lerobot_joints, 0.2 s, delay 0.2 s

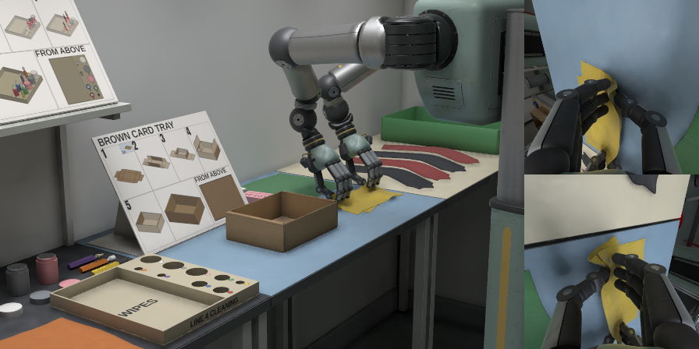R joints 90 5 -130 64 -74 39 -45, 478 -126 29, -49 -9 -87, -86 -15 50, 5, tips 0 -12 145, 23 10 146, 0 11 146, -23 10 147. L joints 88 7 -122 73 -66 36 -15, 446 43 29, -50 -8 -86, 85 15 -50, 5, tips 0 13 145, 23 -11 146, 0 -10 146, -23 -11 146. Torso joints 765. Base. Camera -1010 1658 646, 71 -65 -25, -68 -74 -1
{"right_j1.pos": 89.7, "right_j2.pos": 4.8, "right_j3.pos": -129.9, "right_j4.pos": 64.3, "right_j5.pos": -74.4, "right_j6.pos": 38.6, "right_j7.pos": -45.0, "right_grip.pos": 4, "right_thumb_x.pos": 0.0, "right_thumb_y.pos": -12.3, "right_thumb_z.pos": 144.7, "right_index_x.pos": 23.0, "right_index_y.pos": 9.9, "right_index_z.pos": 146.3, "right_middle_x.pos": 0.0, "right_middle_y.pos": 10.6, "right_middle_z.pos": 146.1, "right_ring_x.pos": -23.0, "right_ring_y.pos": 10.1, "right_ring_z.pos": 146.6, "left_j1.pos": 87.9, "left_j2.pos": 7.0, "left_j3.pos": -122.0, "left_j4.pos": 72.5, "left_j5.pos": -66.2, "left_j6.pos": 36.4, "left_j7.pos": -15.0, "left_grip.pos": 4, "left_thumb_x.pos": 0.0, "left_thumb_y.pos": 12.7, "left_thumb_z.pos": 144.9, "left_index_x.pos": 23.0, "left_index_y.pos": -10.5, "left_index_z.pos": 146.3, "left_middle_x.pos": 0.0, "left_middle_y.pos": -10.4, "left_middle_z.pos": 146.1, "left_ring_x.pos": -23.0, "left_ring_y.pos": -10.7, "left_ring_z.pos": 146.3, "t1.pos": 765.0, "forward.pos": 0.0, "left.pos": 0.0, "turn_left.pos": 0.0}

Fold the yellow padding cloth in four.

{"right_j1.pos": 90.0, "right_j2.pos": 5.8, "right_j3.pos": -129.1, "right_j4.pos": 66.2, "right_j5.pos": -74.4, "right_j6.pos": 37.8, "right_j7.pos": -44.1, "right_grip.pos": 10, "right_thumb_x.pos": 0.0, "right_thumb_y.pos": -15.3, "right_thumb_z.pos": 145.0, "right_index_x.pos": 23.0, "right_index_y.pos": 13.9, "right_index_z.pos": 146.6, "right_middle_x.pos": 0.0, "right_middle_y.pos": 13.5, "right_middle_z.pos": 146.2, "right_ring_x.pos": -23.0, "right_ring_y.pos": 13.9, "right_ring_z.pos": 146.4, "left_j1.pos": 88.1, "left_j2.pos": 7.4, "left_j3.pos": -121.5, "left_j4.pos": 73.7, "left_j5.pos": -66.2, "left_j6.pos": 35.9, "left_j7.pos": -14.3, "left_grip.pos": 11, "left_thumb_x.pos": 0.0, "left_thumb_y.pos": 15.2, "left_thumb_z.pos": 144.4, "left_index_x.pos": 23.0, "left_index_y.pos": -13.2, "left_index_z.pos": 146.9, "left_middle_x.pos": 0.0, "left_middle_y.pos": -13.9, "left_middle_z.pos": 146.5, "left_ring_x.pos": -23.0, "left_ring_y.pos": -13.5, "left_ring_z.pos": 146.7, "t1.pos": 765.0, "forward.pos": 0.0, "left.pos": 0.0, "turn_left.pos": 0.0}
